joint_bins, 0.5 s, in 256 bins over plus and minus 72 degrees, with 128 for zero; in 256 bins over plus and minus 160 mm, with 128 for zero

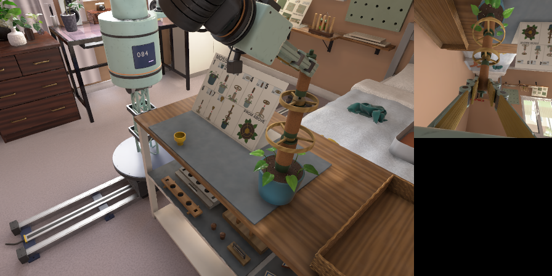R joints 18 63 56 59 84 -120, 1046 -35 465, 11 86 -50, -99 13 0, 28. Torso joints 317. Camera 1377 -596 698, -62 51 -60, 62 78 2

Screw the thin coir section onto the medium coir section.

128 129 128 128 128 128 23 128
